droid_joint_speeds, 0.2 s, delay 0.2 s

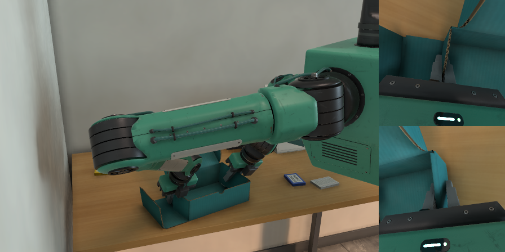R joints 70 13 -109 120 29 -94 133, 437 16 42, 57 -1 -82, -28 -94 -18, 17. L joints 81 55 -118 121 34 -50 72, 517 226 21, 46 -16 -87, -33 -94 0, 2. Torso joints 666. Base. Camera -217 959 649, 63 -70 -34, -75 -66 0

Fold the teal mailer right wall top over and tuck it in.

[0.00, -0.10, 0.00, -0.12, 0.18, -0.16, -0.12, 1.00, 0.00, 0.00, 0.00, 0.00, 0.00, 0.00, 0.00, 1.00, -0.001, 0.000, 0.000, 0.00]
